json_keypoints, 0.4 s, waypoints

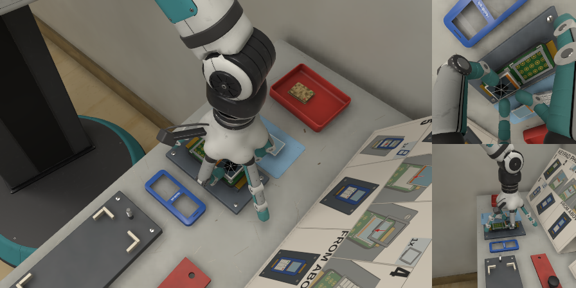R 569 258 39, 0 0 -100, -21 98 0, 34, tips 0 -24 132, 97 -32 141, 15 21 132, -14 21 132, -100 -33 140. Camera 821 29 658, -41 32 -85, 59 81 2
{"arm": {"points": [568.6, 257.7, 158.7, 574.5, 231.5, 38.7, 563.2, 284.2, 38.7], "thumb": [0.0, -24.4, 132.0], "index": [97.1, -31.5, 140.7], "middle": [14.5, 20.7, 132.2], "ring": [-14.2, 20.7, 132.1], "little": [-99.6, -32.6, 140.2]}}

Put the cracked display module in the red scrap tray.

{"arm": {"points": [568.4, 257.7, 160.9, 572.6, 238.8, 40.9, 564.4, 276.8, 40.9], "thumb": [0.0, -22.3, 130.6], "index": [93.1, -30.5, 143.2], "middle": [13.7, 17.8, 130.8], "ring": [-14.2, 17.8, 131.1], "little": [-99.9, -32.3, 139.5]}}
